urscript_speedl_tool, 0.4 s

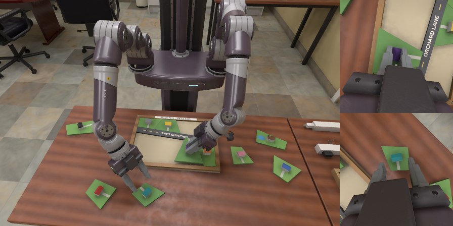R -106 653 303, 41 84 -35, -65 0 -76, 52. L 74 666 444, -57 82 0, 8 5 100, 20. Base. Camera 725, 0 73 69, 100 1 0

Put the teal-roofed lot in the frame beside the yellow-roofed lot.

speedl(in_tool([-0.002, -0.002, 0.046, -0.03, 0.01, 0.01]), a=5) # right
rq_move(115) # right
speedl(in_tool([-0.007, -0.003, 0.008, -0.01, -0.02, 0.02]), a=5) # left
rq_move(255) # left
set_base([0.000, 0.000, 0.000])
